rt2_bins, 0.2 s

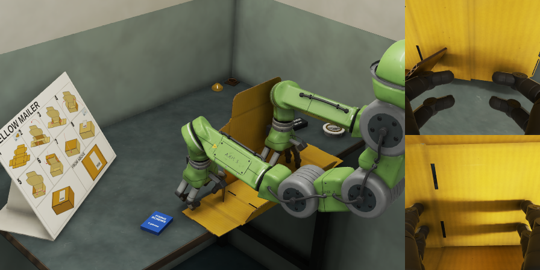R 555 -72 815, 1 0 -100, 0 100 0, 126, tips 18 -74 147, 18 74 146, -18 74 147, -18 -74 146. L 605 193 824, 19 -26 -95, 4 97 -25, 45, tips 18 31 131, 18 -30 130, -18 -31 131, -18 31 130. Base. Camera -433 1244 1876, 61 -61 -50, -70 -72 3

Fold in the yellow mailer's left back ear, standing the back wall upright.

0 128 128 128 128 128 128 17 128 128 128 128 128 128 128 128 128 128 128 128 110 110 129 109 139 124 162 128 128 128 128 128 128 128 128 128 128 128 128 128 128 128
